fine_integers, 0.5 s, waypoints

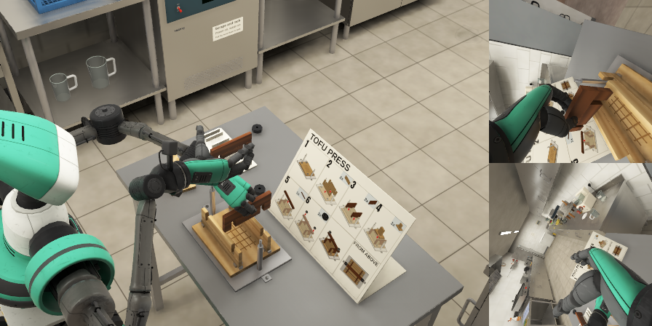R 444 -256 545, 74 67 -4, 64 -72 -26, 96, tips 15 -12 123, 21 106 124, 4 106 125, -13 107 122, -28 104 102. L 561 -177 173, 58 0 -82, -1 100 0, 6, tips 16 -37 123, 24 -58 125, 7 -59 124, -10 -43 56, -22 -42 51. Base. Camera -52 -1056 1409, 40 59 -70, 83 -56 1
44390,-25566,54526,-18354,-4390,-15866,9600,1493,-1202,12307,2112,10564,12424,394,10633,12532,-1256,10668,12163,-2815,10436,10223,56135,-17671,17287,-78,25266,-14,607,1581,-3747,12295,2413,-5832,12484,736,-5878,12433,-1005,-4258,5577,-2185,-4166,5101,0,0,0

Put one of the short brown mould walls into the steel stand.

44364,-25548,54554,-18350,-4397,-15871,9600,1492,-1200,12307,2113,10562,12425,393,10631,12533,-1256,10666,12164,-2815,10434,10224,53618,-21770,16487,-67,25261,-50,0,1683,-6200,11149,2178,-4578,11977,561,-4564,11731,-1015,-4315,5563,-2128,-4117,5143,-3,-2,-2
